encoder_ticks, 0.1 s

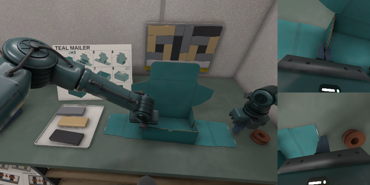R joints 95 62 -120 87 92 -62 27, 482 -402 892, 7 0 -100, -5 -100 0, 0. L joints 98 6 -126 93 67 -53 97, 500 0 894, 42 -2 -91, -5 -100 0, 3. Torso joints 446. Base. Camera 114 5 1385, 77 4 -63, 5 -100 0
3128,2752,688,3040,3096,1348,2360,0,3167,2115,610,3106,2811,1440,3157,3,446,0,0,2048

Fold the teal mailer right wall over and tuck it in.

3116,2737,674,3024,3098,1370,2360,0,3159,2109,605,3098,2799,1442,3168,0,445,0,0,2048
